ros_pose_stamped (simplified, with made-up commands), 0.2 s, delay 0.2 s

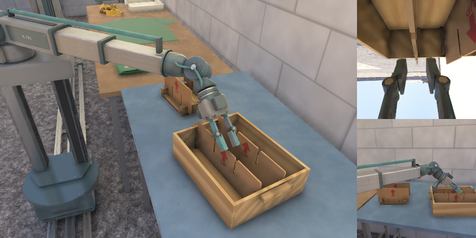R 813 638 991, 75 14 -65, -18 98 0, 28. Camera 1331 333 1484, -78 24 -57, 30 95 0
pose: {position: {x: 0.8130, y: 0.6380, z: 0.9908}, orientation: {x: -0.083, y: 0.904, z: 0.038, w: 0.417}}
gripper: {position: 0.0276}

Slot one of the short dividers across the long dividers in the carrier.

pose: {position: {x: 0.7577, y: 0.6361, z: 1.0552}, orientation: {x: 0.099, y: 0.907, z: 0.116, w: 0.392}}
gripper: {position: 0.0296}
